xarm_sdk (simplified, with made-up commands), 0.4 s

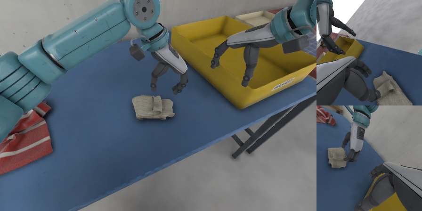R 547 -198 154, 0 0 -100, 81 58 0, 85, tips 15 -4 125, 21 97 126, 4 97 125. L 536 -22 101, -2 23 -97, -12 97 23, 51, tips 15 -13 125, 21 -80 125, 4 -80 125. Base. Head 0 50. Camera 212 0 408, 64 0 -77, 0 -100 0
right.set_servo_cartesian([546.7, -198.4, 154.2, -179.9, -0.2, 125.6])
right.set_gripper_position(756)
right.move_thumb(14.6, -3.5, 124.8)
right.move_index(20.9, 96.7, 125.6)
right.move_middle(3.9, 97.0, 125.5)
left.set_servo_cartesian([536.3, -21.7, 100.8, 166.7, 0.5, -173.0])
left.set_gripper_position(456)
left.move_thumb(15.0, -13.5, 124.6)
left.move_index(21.3, -79.9, 125.3)
left.move_middle(4.2, -80.1, 125.0)
base.move(0.0, 0.0, 0.0)
head.move(0.0, 50.0)

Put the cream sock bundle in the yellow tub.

right.set_servo_cartesian([547.5, -180.4, 152.3, -181.0, -0.3, 127.1])
right.set_gripper_position(755)
right.move_thumb(14.7, -3.1, 124.8)
right.move_index(20.9, 97.0, 125.6)
right.move_middle(3.9, 97.0, 125.3)
left.set_servo_cartesian([535.5, 2.2, 128.8, 179.9, 0.1, -167.0])
left.set_gripper_position(459)
left.move_thumb(15.1, -13.0, 124.6)
left.move_index(21.1, -80.1, 125.8)
